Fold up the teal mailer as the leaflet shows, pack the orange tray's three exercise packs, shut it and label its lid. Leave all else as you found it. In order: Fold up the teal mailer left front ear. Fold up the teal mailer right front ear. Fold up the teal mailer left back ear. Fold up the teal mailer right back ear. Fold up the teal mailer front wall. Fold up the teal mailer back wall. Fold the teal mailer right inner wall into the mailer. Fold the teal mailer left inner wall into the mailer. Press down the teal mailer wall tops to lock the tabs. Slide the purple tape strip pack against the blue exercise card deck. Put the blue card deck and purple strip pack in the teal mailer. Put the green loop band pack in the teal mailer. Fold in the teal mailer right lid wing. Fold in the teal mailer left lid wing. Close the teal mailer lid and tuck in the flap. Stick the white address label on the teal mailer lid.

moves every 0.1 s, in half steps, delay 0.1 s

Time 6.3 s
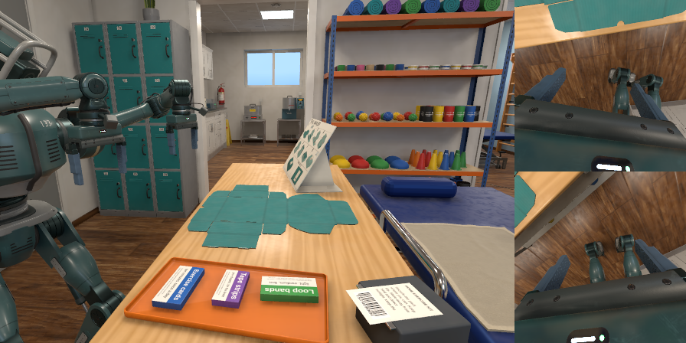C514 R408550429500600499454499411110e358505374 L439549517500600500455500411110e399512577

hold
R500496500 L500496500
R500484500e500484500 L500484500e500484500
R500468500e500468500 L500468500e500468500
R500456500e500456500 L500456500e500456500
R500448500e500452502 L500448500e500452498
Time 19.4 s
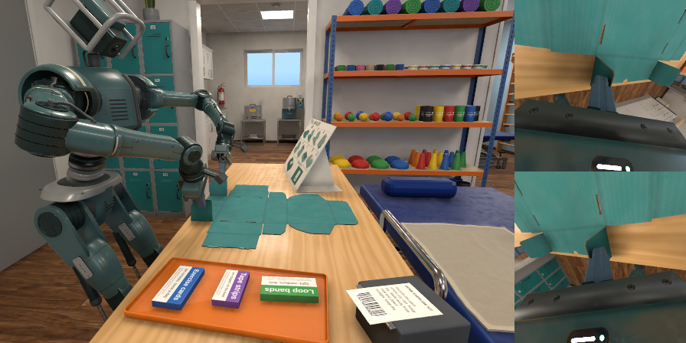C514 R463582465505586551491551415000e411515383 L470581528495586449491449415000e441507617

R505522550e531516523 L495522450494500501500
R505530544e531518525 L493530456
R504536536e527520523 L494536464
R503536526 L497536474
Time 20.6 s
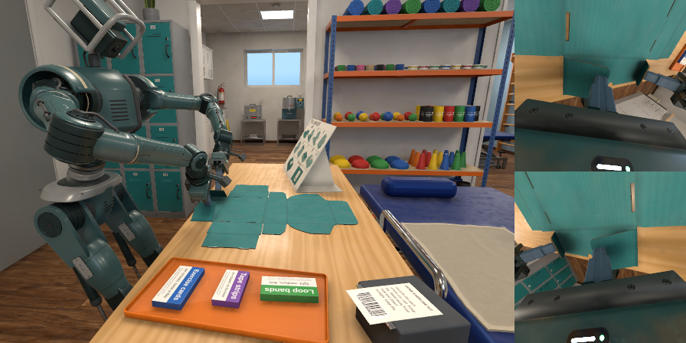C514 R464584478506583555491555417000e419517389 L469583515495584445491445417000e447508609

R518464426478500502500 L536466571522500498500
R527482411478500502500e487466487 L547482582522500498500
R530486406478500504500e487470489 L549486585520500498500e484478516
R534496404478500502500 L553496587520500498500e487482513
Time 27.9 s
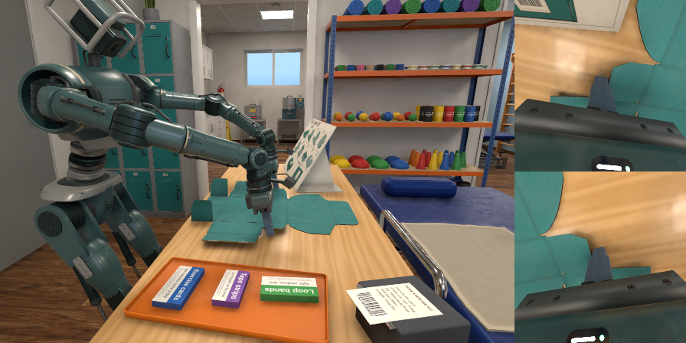C514 R514595441520598497489499401000e439516411 L525595541520598498489501401000e459510583

R501474514514500499500 L496474484486500501500
R502468518520498498500 L496468482480500502500e495488525
R502468520524500497500e490492479 L498468478476500503500e494492523
R503466526526500497500 L497468474474502503500e493498525
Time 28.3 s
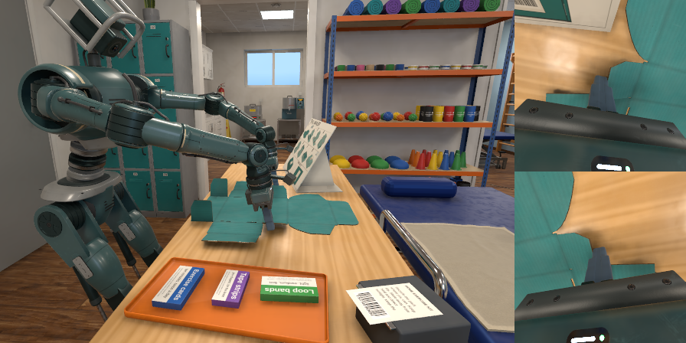C514 R514591443521598506489508401000e438515409 L525590539520597490490492401000e459509586

R503466530528500495500 L495470470470502503500e491502525
R504470536532500497500 L494472464468500505500
R504474540534500496500 L496474458466500504500
R505484546536500496500 L495482454466500504500
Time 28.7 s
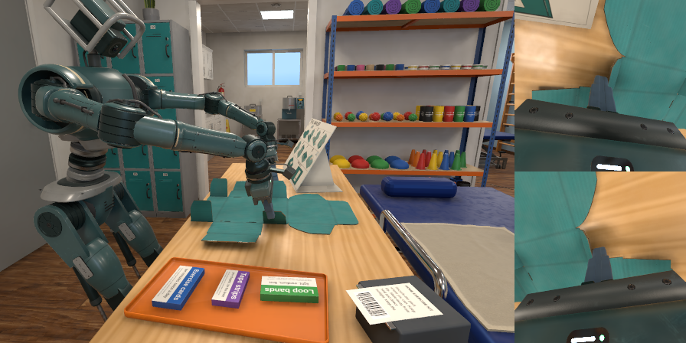C514 R515584449524594525490528405000e435515405 L524584532517594470490471405000e457509591

R505490548536500496500 L493490452464500504500
R507496548532500497500 L495496450466500504500
R507504551526500495500 L495504450472500503500
R505514552516500498500 L495514448484500502500
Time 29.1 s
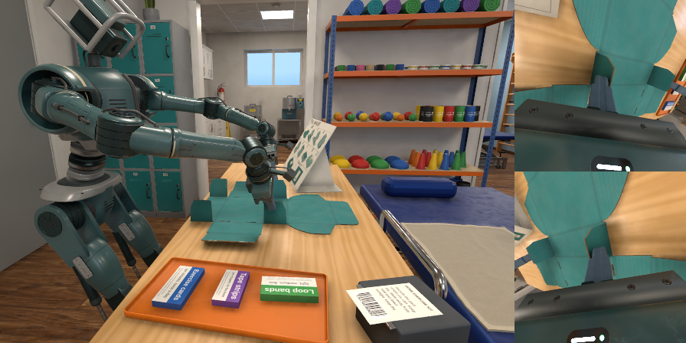C514 R516582459526584547490551415000e434520404 L523581523515584448490448415000e455515593

R503524550 L493524450
R505530544502500500500 L493532454e512512464
R504536536 L496536464
R503536526 L497536474
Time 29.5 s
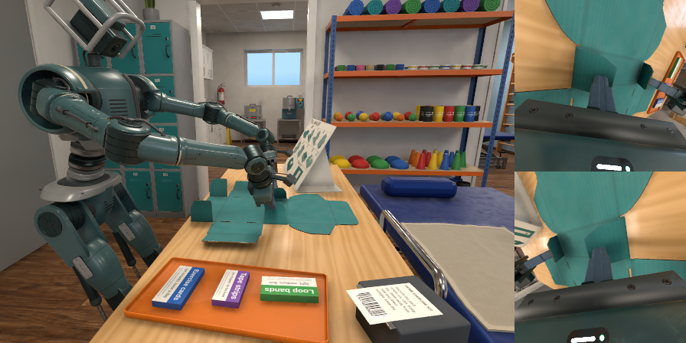C514 R517586469526580554491557419000e436525409 L522585512515580442491442419000e456520587

R502534518 L498532482
R501528510 L499526490
R501516506 L499514494
R500482500 L500482500
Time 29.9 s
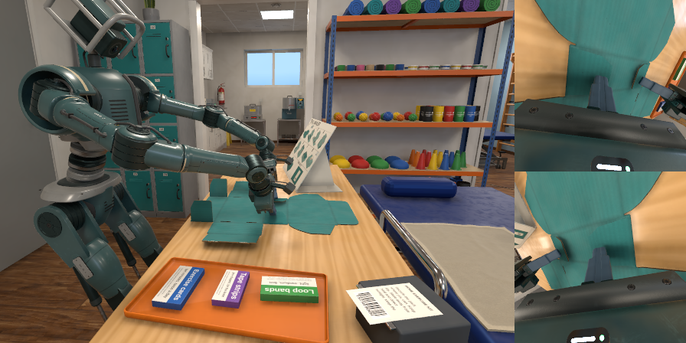C514 R517593474526580554491557419000e437528414 L521592508515580442491442419000e457523583

R500450496498500500500 L500448504502500502500
R498418482490500501500 L502418520510500499500
R493408469482500500510 L504410534522500498520e506420521
R482422464479502494507 L511428545541504504500e518418480
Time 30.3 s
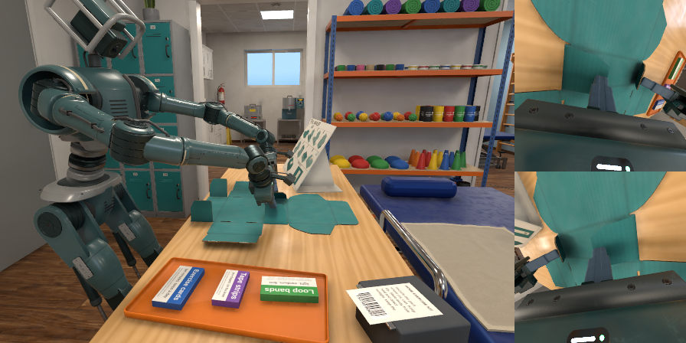C514 R517584472526582551491555417000e437523411 L521583510515582444491445417000e458517586

R468444467481504490510 L519452546558506512540e523430433
R452474479485504488500e468460449 L526482537562506514500e526458401
R443490492487504487500 L529504525556504512500e517488378
R434502501487504487505 L526514515545504509500
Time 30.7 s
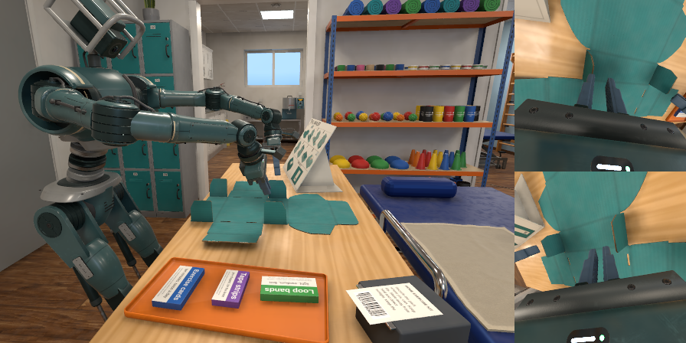C514 R511571466533586539492544410010e433512401 L525572518508597475490476403025e461504575

R422506502484504486500 L515508506527502505500
R412506503482504486505 L504502502
R408508506482506486500
R410510506482506484505
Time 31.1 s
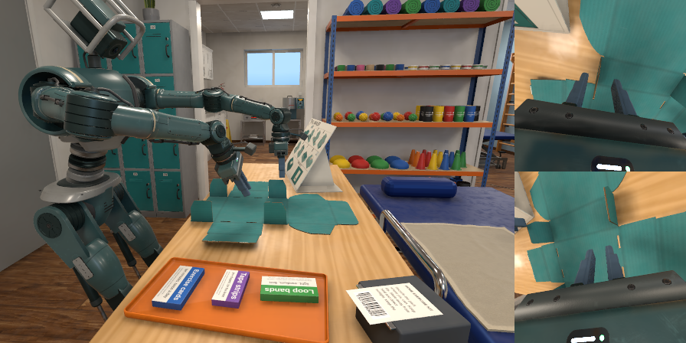C514 R495572466543586528493534406020e426509393 L528573521503600496489496401040e462505559

R412510503482506484500
R416508505480506484505
R424506504480506484500
R432506503482504484505
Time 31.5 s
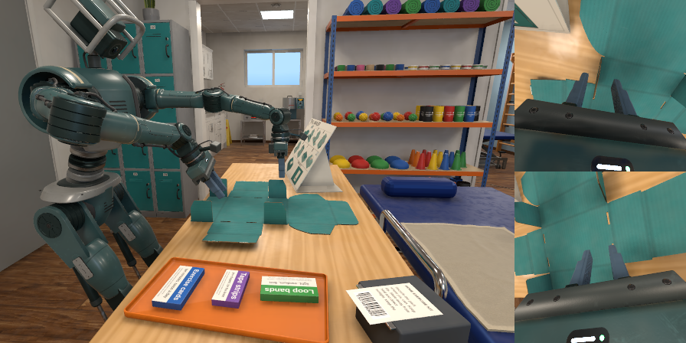C514 R476574466554583515492522403030e422511390 L528574521503600496489496401040e462505559

R440506500482504484500
R446504500482506484505
R458502500482506484500
R470500501484504486500
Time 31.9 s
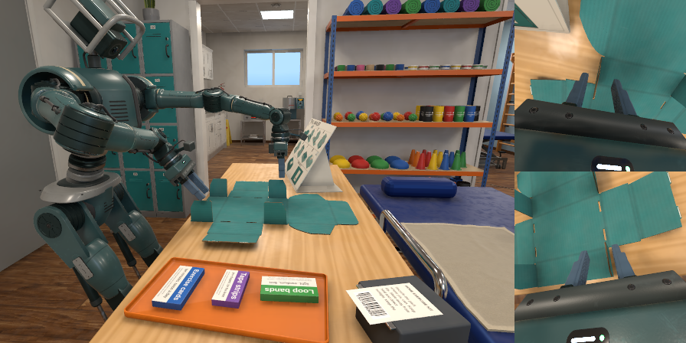C514 R463575467564577502491510401040e424516392 L528574521503600496489496401040e462505559

R486500499489502491500
hold
hold
hold
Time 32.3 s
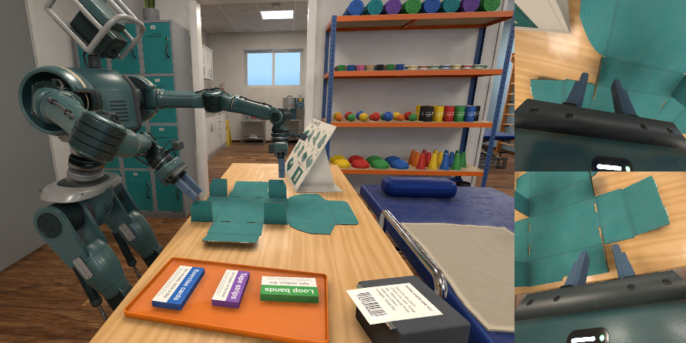C514 R459574467570572495490503401040e427519396 L528574521503600496489496401040e462505559

R500524500500500502494e519470512 L498522500500500502494
R498546500502498502500e548426539 L498544500500500504500
R500550498500498500494e567402563 L498552500501498506500
R501540494500498500494e558410574 L498542498
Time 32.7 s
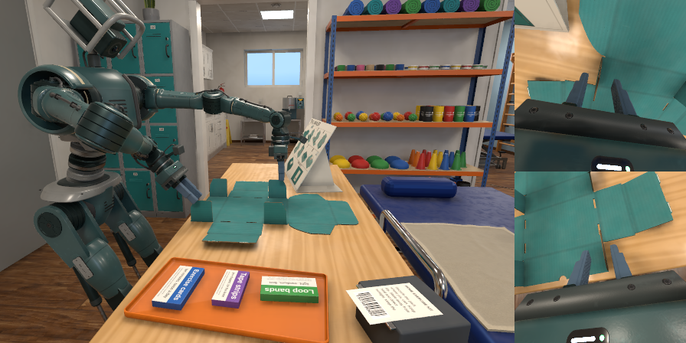C514 R459579467569572496490504401034e431513399 L528578521502600496490496401040e462508557

R501522492500500500494e536442553 L498522498500498502494
R499508494500500502494 L498508500
R498502498500500502494 L500500500500500500494
R498502500498500500494
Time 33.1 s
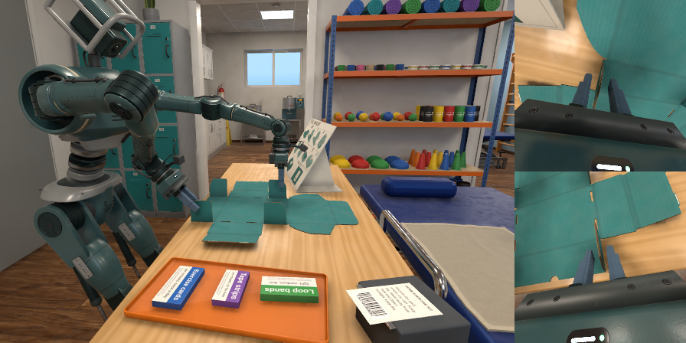C514 R459584465570572496491504400022e440500410 L527584521500600496491496400029e461512553

R500500502498500500494 L500500500500500500494
R500500502500500500494
R500500500500500500496 L500498500500500500494
R500500498500500500497
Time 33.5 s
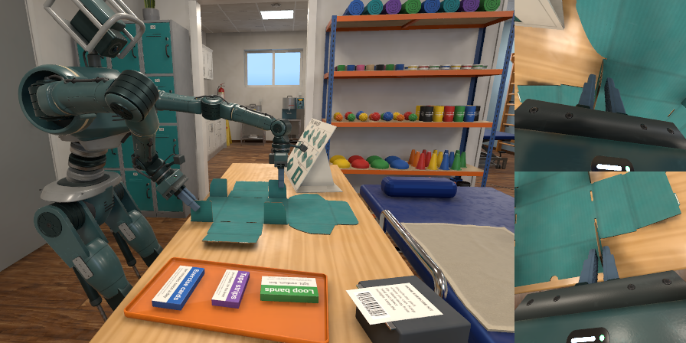C514 R459585466569572496491503400010e440500410 L527584521500600496491496401017e461512553

R500500500500500500497 L500500500500500500497
hold
L500500500500500500497
hold
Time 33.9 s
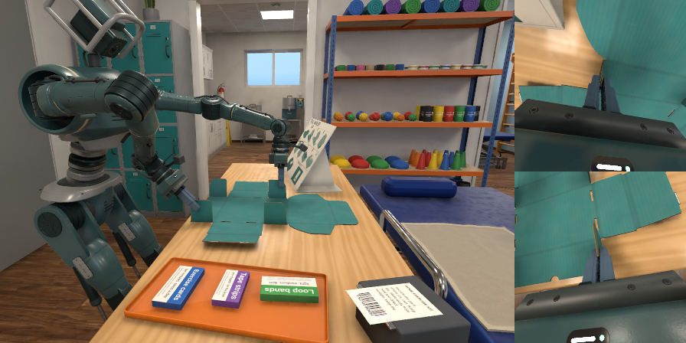C514 R459585466569572496491503400003e440500410 L527584521500600496491496401006e461512553

R500500500500500500497
hold
hold
R506494497502500516504e486482481
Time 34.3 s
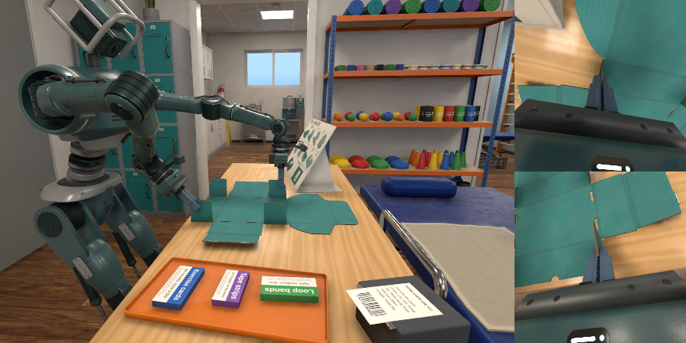C514 R459585466569572496491503400002e440500410 L527584521500600496491496400002e461512553

R514490497502500534500e472472461 L500500500502500498500
R522486496503500546500e465466451 L500498502501500492500
R526486495506500554500e468474463 L496494502498502484500
R532488497506502560500e477494470 L490492505497502476500
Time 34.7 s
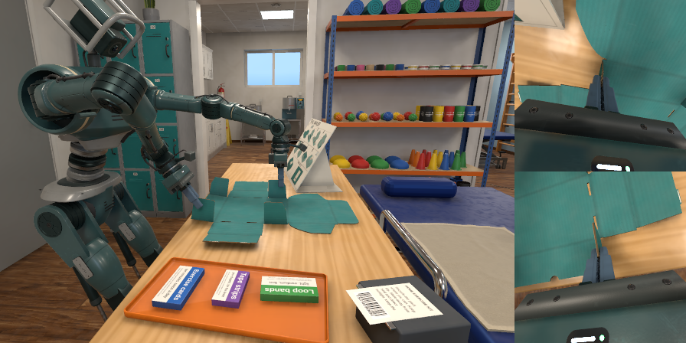C514 R462583465554584497490502400003e435496404 L527584520502600497492497400002e461511556

R532490497507502564500e493508491 L482490504497502468500
R534496496507502564500e514510517 L476490503496504462500
R538498498507500562500e528516533 L472492503494504458500
R540504500505502546500e530522537 L468494503495504456504
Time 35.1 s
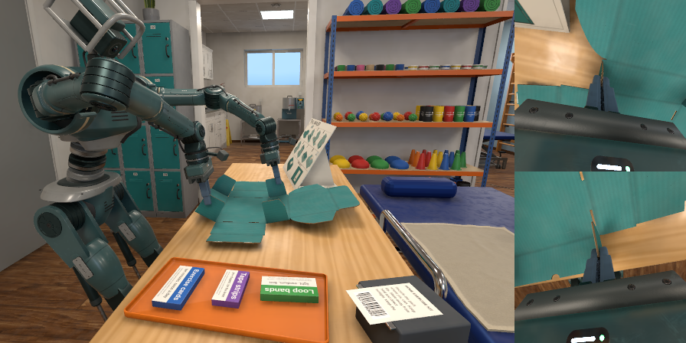C514 R468580464512599501489502401003e433495401 L525581521526596495491498400002e462501573

R540512498502502522500e523520532 L464498502495504456500e489476545
R540520498498502504500 L460502498495506470500e490502541
R542526496498504498500 L457508496497506488500e492518537
R538534496498504498504 L457512493502504502500e498514514
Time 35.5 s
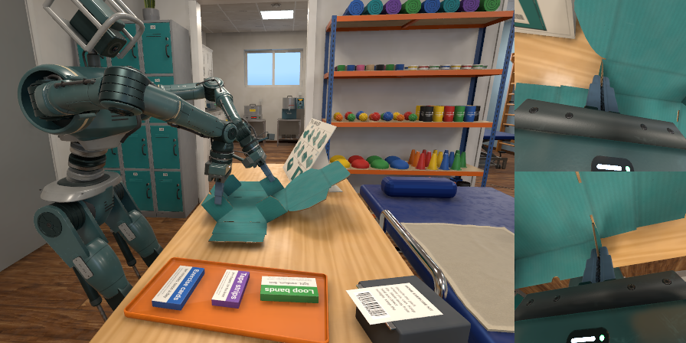C514 R476580464488599503489502401003e438498408 L520578523556582493491497400003e459494583

R534542496496504496500 L453514491507498507500
R524548497 L452520487509492507504
R518550498 L454524485511486507500
R508548499 L458528484507482507500
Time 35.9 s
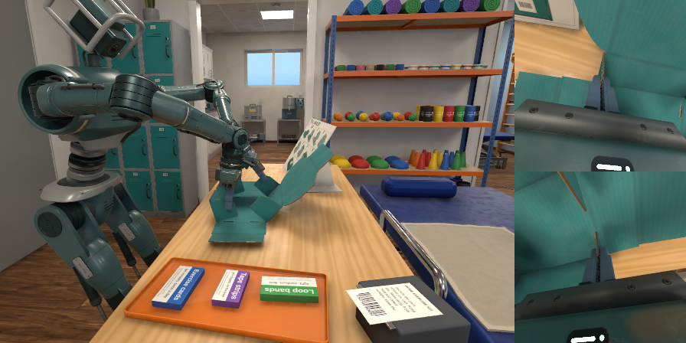C514 R483585463489599502488501401003e441502412 L513578522559581498496501400003e459496584

R500546500 L462534484503480506500
R494538503 L468538485498480502500
L472542487494482499500
L481546492491488493500
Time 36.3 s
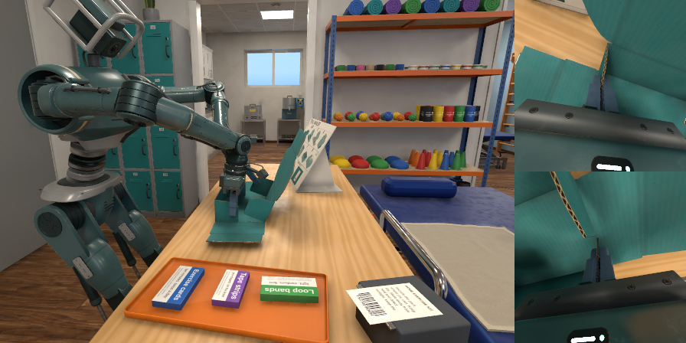C514 R485590463490600501487499401003e442504414 L506581520559580511512505401003e461499577

L487550495493496489500e501534492
L496552496495502490500e501532490
L502550498498502496500
L502538500
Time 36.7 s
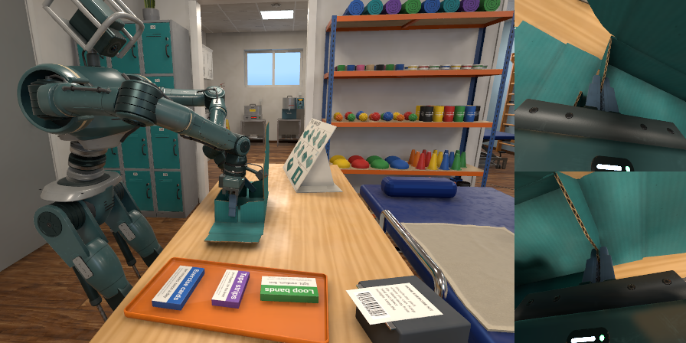C514 R485590463491600501487500401003e442504414 L503587519566574511517499401003e461504574

hold
hold
hold
R492520497500498504518
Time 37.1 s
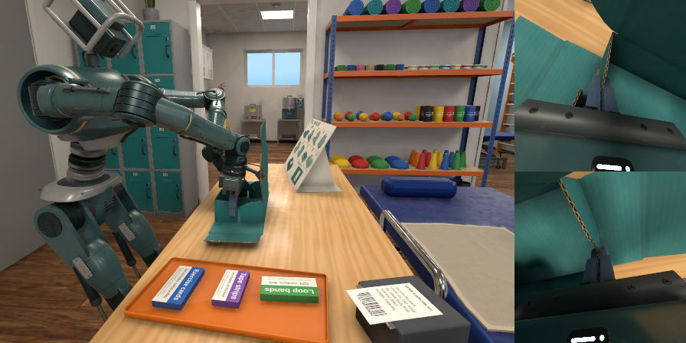C514 R485590463491600501487500401002e442505414 L503589519567573511517499402003e462506574

hold
hold
hold
R502502500498500500500
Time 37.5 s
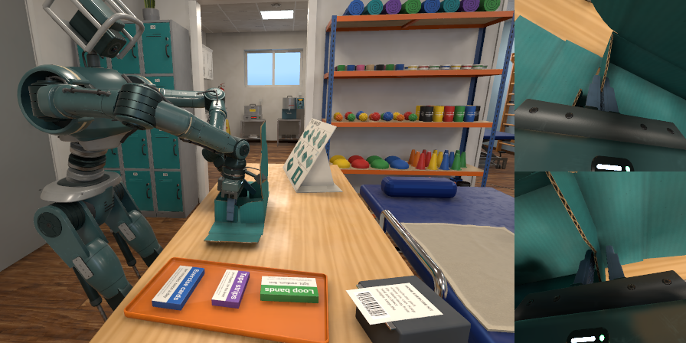C514 R484592463489599502487500401020e442506414 L503589519567573511517499401003e461506574

R502504500
R502486500
R502448500
R503418490
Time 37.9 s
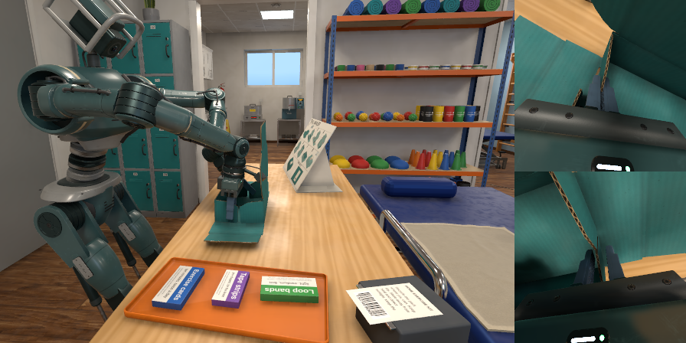C514 R484590463490599501487499401020e442505414 L503589519567574511517499401003e461506574

R503416470500500496500
R504436439499498492500
R507468411499498488500e453472437
R507494395499498486492e447486433
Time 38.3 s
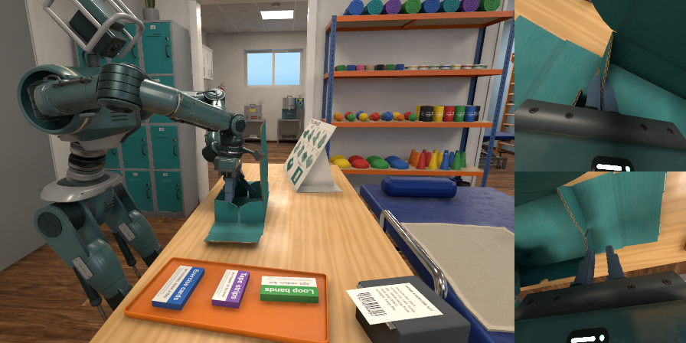C514 R484574454494600501488500401020e437496406 L503589519567574511517499401003e462506574

R506506391498498484500e441494434
R507510393498498482500
R507516397498498482496
R507530411496498482500
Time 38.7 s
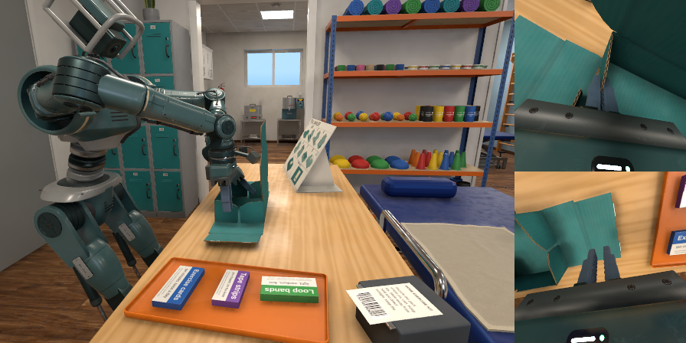C514 R485574432507600500489500401008e425495393 L503589519567574511517499401003e462506574

R507554437496498482497
R506568463498498484500
R506572483499498490500
R506564495499498494500
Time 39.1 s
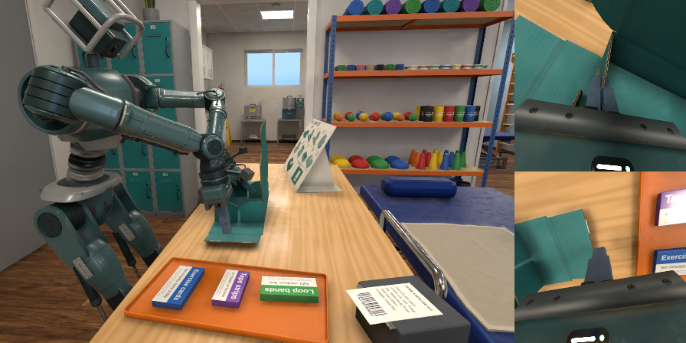C514 R486585420519598499491500400000e417500386 L503589519567574511517499401003e462506574

R504552502
R503536508
R504518522e520500514
R505500526504500500508e513492509
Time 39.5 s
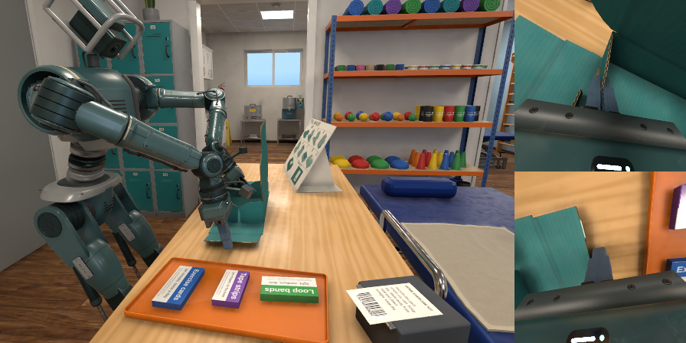C514 R486595421520598499492500400000e419504387 L503589519567574511517499401003e462506574

R506480519512500499500e489494493
R504470520522500498516e478496482
R504462522528500497500
R505458530532498497519
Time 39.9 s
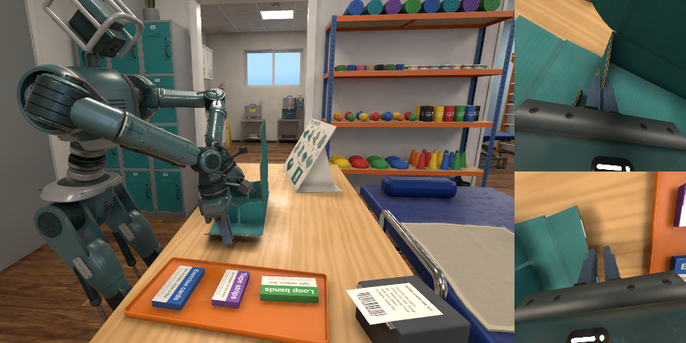C514 R486590423522597507490509401016e417503386 L503589519567574511517499401003e462505574

R506458534532498497500
R506458540530500499521
R507458544530500499500
R507462550530500497518
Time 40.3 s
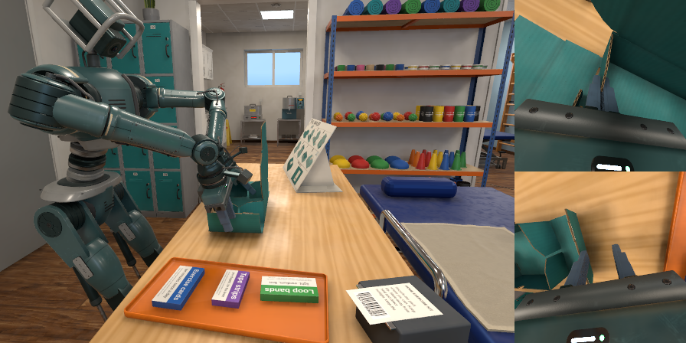C514 R487580430523593528491531405045e412503383 L503589519566574511517499402003e461505574

R508470557530500497500 L502528502
R509476565528500497512
R509484569524498497500
R509494569518498500504
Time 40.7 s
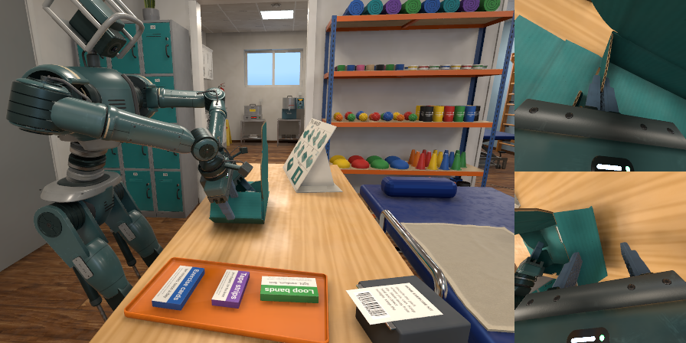C514 R488574442526585546492549413067e411504382 L503589519566574511517500401003e462505574

R510502571514500501500e528502517
R509510569510500499500
R509518563504500500500
R508522555498500502497
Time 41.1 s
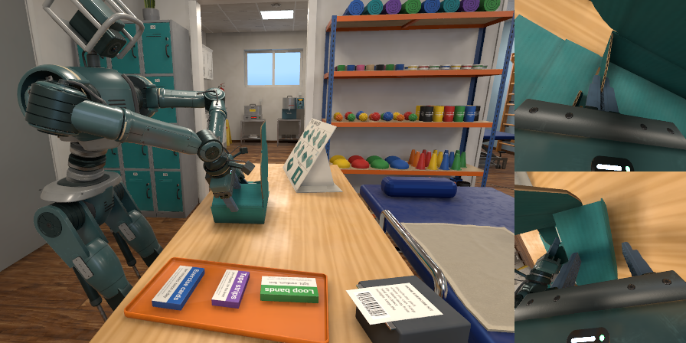C514 R489574457526580554493557418070e417506385 L503589519566574511517500401003e462506574

R505520552494500503500
R505520548488498501493
R504526542480498502500
R505532532472500503497
